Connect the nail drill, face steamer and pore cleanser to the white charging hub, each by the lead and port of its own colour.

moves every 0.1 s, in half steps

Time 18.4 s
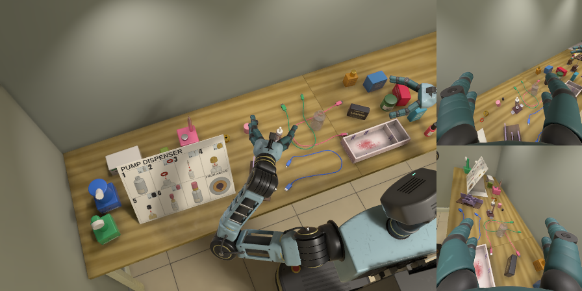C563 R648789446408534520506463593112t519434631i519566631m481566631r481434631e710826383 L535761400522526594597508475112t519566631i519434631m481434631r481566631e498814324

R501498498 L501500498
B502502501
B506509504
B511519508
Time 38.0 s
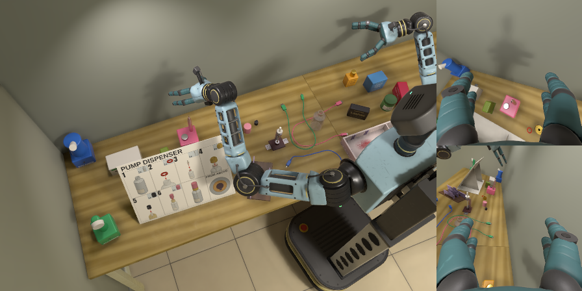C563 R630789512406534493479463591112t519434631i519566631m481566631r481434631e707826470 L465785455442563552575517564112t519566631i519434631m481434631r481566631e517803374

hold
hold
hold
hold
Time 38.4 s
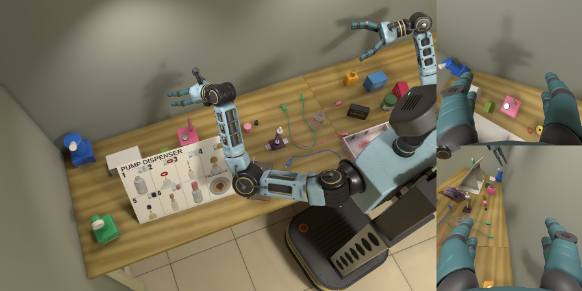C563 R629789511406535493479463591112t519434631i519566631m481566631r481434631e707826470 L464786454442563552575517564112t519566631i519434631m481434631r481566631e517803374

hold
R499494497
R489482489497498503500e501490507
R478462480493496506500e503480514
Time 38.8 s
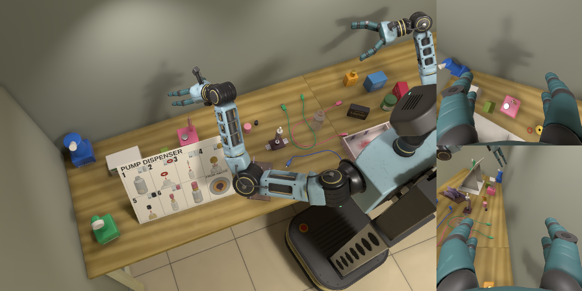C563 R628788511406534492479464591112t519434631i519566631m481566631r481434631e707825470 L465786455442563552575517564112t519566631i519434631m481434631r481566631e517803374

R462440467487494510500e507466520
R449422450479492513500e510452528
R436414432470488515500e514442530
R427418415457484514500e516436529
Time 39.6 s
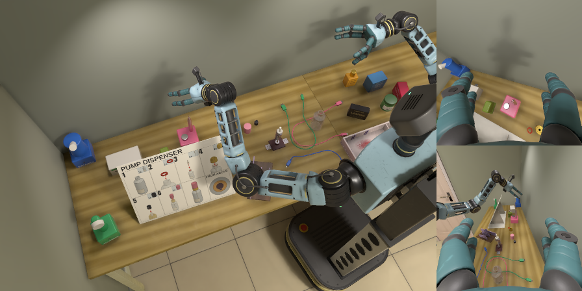C563 R607768486408515465466512593112t519434631i519566631m481566631r481434631e711808478 L465786455442563552575517564112t519566631i519434631m481434631r481566631e517802374

R433502422371492480500e527434507
R444518452356504472500e532434501
R452536491343516466500e540438493
R463550530331530463500e545442486
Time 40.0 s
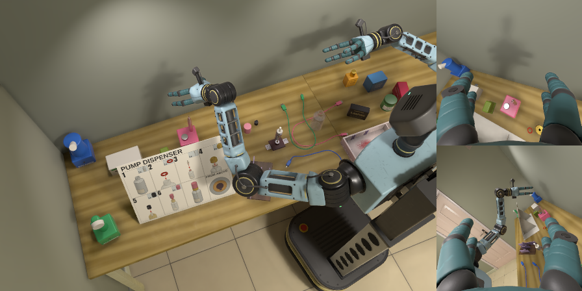C563 R597770478408499460474578557112t519434631i519566631m481566631r481434631e716797478 L465786454442563552575517564112t519566631i519434631m481434631r481566631e517803374

R473558569318546464500e542444483
R482562603307562468500e540446482
R495566624304578476500e531446483 Le500498500
R512580627311590479500e524448484 Le500498500
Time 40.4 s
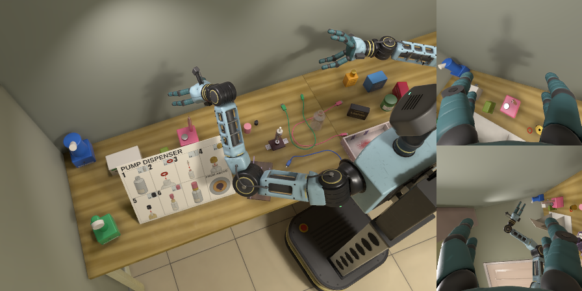C563 R594778494400491498493593465112t519434631i519566631m481566631r481434631e722789476 L465786455442563552575517564112t519566631i519434631m481434631r481566631e517802374

R531602611326594476500e517452485
R553622585342594472500e514456488
R572636555362592468500e508458491
R588644522377586461500e506460492
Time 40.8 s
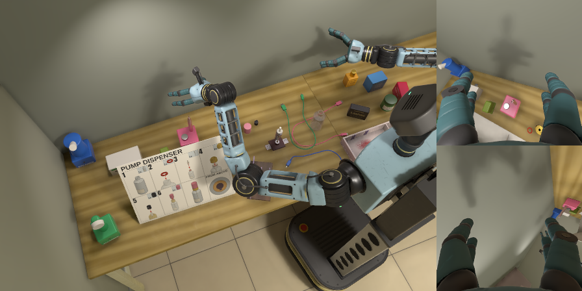C563 R600794508409518538474547415112t519434631i519566631m481566631r481434631e725782474 L465786455442563552575517564112t519566631i519434631m481434631r481566631e517802373

R599642496394580457500e503462493
R603628476409570457500e503468493
R600610464426562460500e502474494
R589586459441550464500e500476496
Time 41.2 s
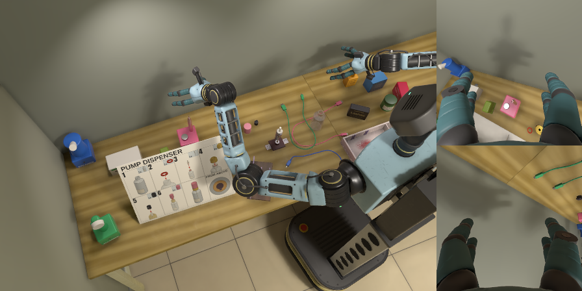C563 R617818506439562549443507418112t519434631i519566631m481566631r481434631e727778472 L465786455442563552575517564112t519566631i519434631m481434631r481566631e517802373

R572564463456538471500
R551542472471526477500
R531524483
R515510491492506492500
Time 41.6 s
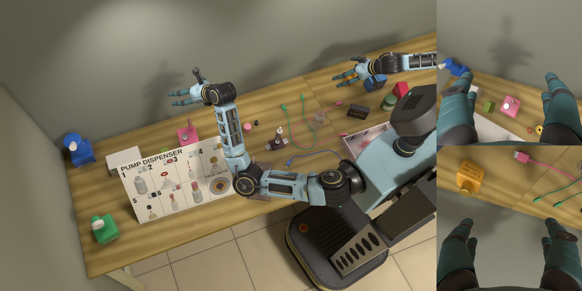C563 R625825502453576545432502427112t519434631i519566631m481566631r481434631e727776471 L465786455442563552575517564112t519566631i519434631m481434631r481566631e517802373

hold
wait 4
R503498497
hold
hold
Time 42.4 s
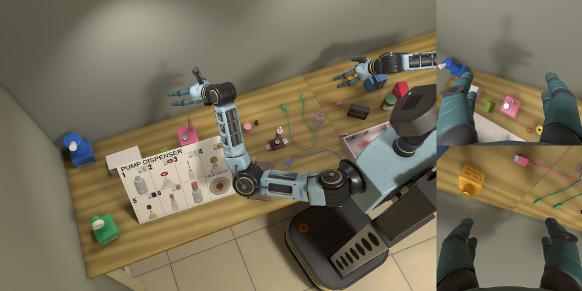C563 R626825502454577545432502427112t519434631i519566631m481566631r481434631e727776471 L465786455442563552575517564112t519566631i519434631m481434631r481566631e517802373

hold
R501498498t500503500i500497500m500497500r500503500 L510504502501498498500t500497500i500504500m500504500r500496500
Rt500512500i500488500m500488500r500512500 L522512509502494494500t500488500i500512500m500512500r500488500
L543524522504488486500m500512500r500488500e503502512
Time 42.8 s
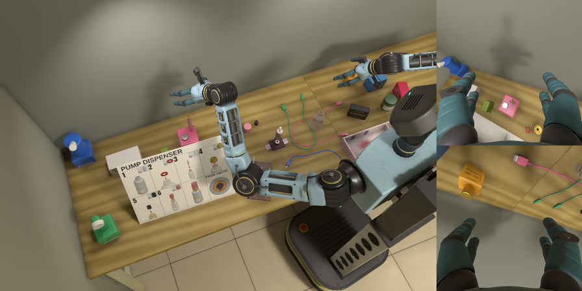C563 R626825502454577545432502427102t519441632i519560632m481560632r481440632e727776471 L466787455442564551574515565102t519559632i519440632m481440631r481559632e517803374

Rt500511500i500489500m500489500r500511500 L563538535504484480500t500490500i500511500m500512500r500489500e503498514
Rt500511499i500490499m500490499r500510499 L586550547507478473500t500490499i500510499m500511499r500489499e504496521
Rt500511497i500489499m500489499r500511499 L602562556507472468500t500490498i500510499m500511498r500489498e506494526
Rt500511491i500489494m500489494r500511494 L611568560508470465500t500489494i500511495m500512493r500489494e509492536
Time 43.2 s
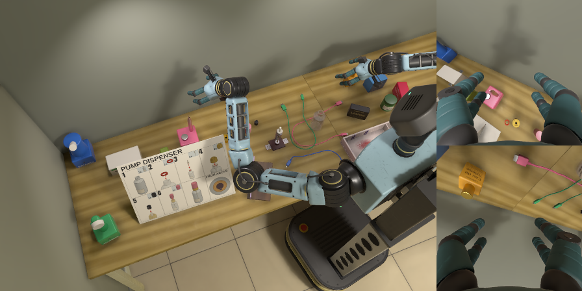C563 R626825502454577545432502427076t519455630i519547631m481547631r481453631e727776471 L479795463446570546567503574077t519546630i519453631m481454630r481546630e518803376

Rt500516484i500487487m500487487r500513487 L615572562507468462500t500486486i500512488m500514486r500486486e513494542
Rt500515484i500483483m500483483r500517483 L615572562510468461500t500484483i500517482m500516483r500484483e518500551
Rt500512487i500486485m500486485r500514485 L615572562510468461500t500487485i500514484m500513485r500486485e520500554
Rt500509492i500490489m500489489r500511489 L617570562510470461500t500491490i500511488m500510489r500490489e525504558
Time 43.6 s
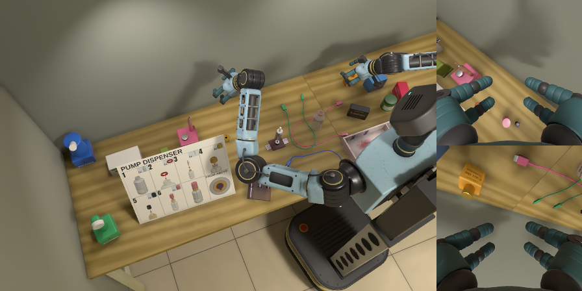C563 R626825502454577545432502427041t519472612i519529615m481529615r481471615e727776471 L497807473453578541552486584042t519528613i519470615m481471614r481529614e520802383

Rt500508496i500492493m500492493r500508493 L617572562507470462500t500492495i500509493m500509494r500492494e529504560
Rt500503498i500492496m500492496r500508496 L617572562507468462500t500497498i500508496m500508497r500492496e533506560
Rt500504499i500498498m500498498r500502498 L615572562509468463500t500497499i500502498m500503499r500498498
Ri500498499m500498499r500502499 L616572560509464463500t500497499i500502499m500503499r500497499
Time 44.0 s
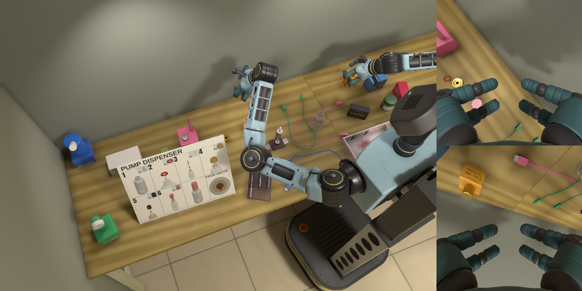C563 R626825502454577545432502427029t519478609i519523610m481523610r481477610e727776471 L515818483463585538532474591030t519523609i519477610m481478610r481522609e525803392

Rt500502499i500497498m500497498r500503498 L617572556509458463500i500503498m500503498r500497498e548516561
Rt500503498i500492496m500492496r500508496 L620570551507448462500t500495497i500509496m500508496r500492496e555514565
Rt500502499i500497498m500497498r500503498 L620568544507440462500t500499500i500503499m500503499r500497499e552502561
Rt500504498i500494497m500494497r500506497 L617566536507432464500t500495497i500508496m500508496r500492496e559506560
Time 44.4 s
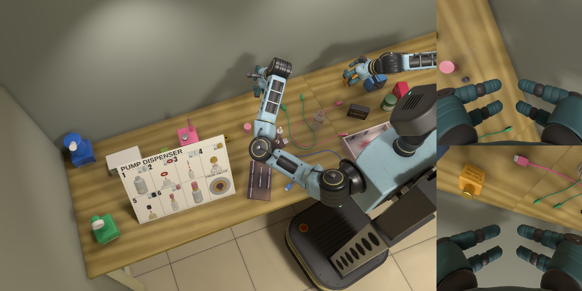C563 R626825502454577545432502427021t519481608i519518607m481518607r481482607e727776471 L534830492471590532500467594021t519519608i519482607m481483607r481517607e533806402

Rt500499502i500502502m500502502r500498502 L612562528505426467500t500499500i500502500m500501500r500499500e558500557
Rt500498502 L604556520502422470500t500495498i500508497m500507497r500493497e562498554
L599550513501420472500t500501502i500497503m500497503r500503503e561494552
L592546508498420473500e563496546
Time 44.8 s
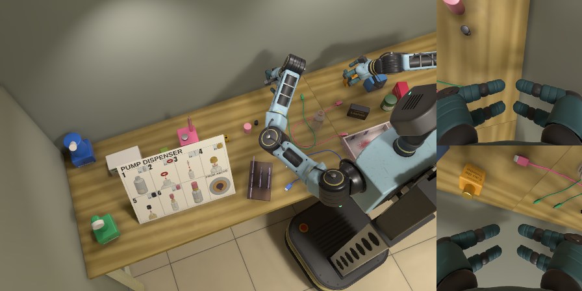C563 R626825502454577545432502427023t519480609i519520609m481519609r481481609e727776471 L551839495475594521456469584014t519516607i519486607m481486607r481514607e542805411

L587544504498418475500i500495503m500495503
L582542500495418476500e566498539
L580540497495418476500e563496535
L578538496494418478500
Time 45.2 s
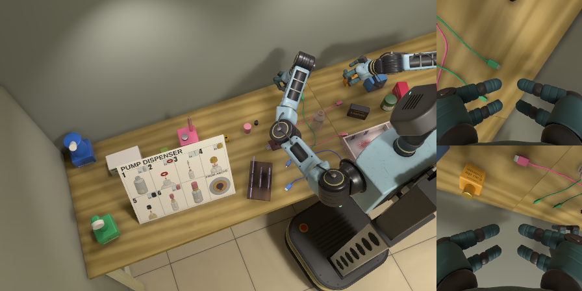C563 R626825502454577545432502427024t519480609i519520609m481520609r481480609e727776471 L564846496481598509421479557020t519518609i519482609m481482609r481518609e552805418

L578536496494418478500
L578536496494418478500
L576536495494418478500
L572536494496422479500
